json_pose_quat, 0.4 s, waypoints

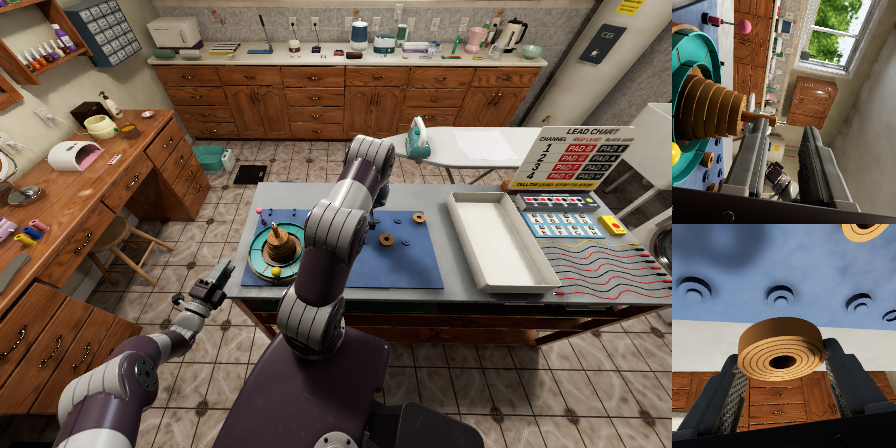R 109 -702 138, 34 -41 -85, 77 64 -1, 66. L 407 -281 194, 6 -100 0, 0 0 100, 28. Base. Head -69 52. Camera -32 -74 854, 22 -57 -79, -93 -36 0
{"right": {"position": [0.109, -0.702, 0.138], "rotation": [0.249, 0.407, 0.871, -0.120], "gripper": 0.066}, "left": {"position": [0.407, -0.281, 0.194], "rotation": [0.707, 0.706, 0.024, 0.022], "gripper": 0.028}, "base": [0.000, 0.000, 0.000], "head": [-1.207, 0.908]}

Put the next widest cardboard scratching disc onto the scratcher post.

{"right": {"position": [0.204, -0.611, 0.196], "rotation": [0.265, 0.264, 0.925, -0.072], "gripper": 0.063}, "head": [-1.205, 0.908]}
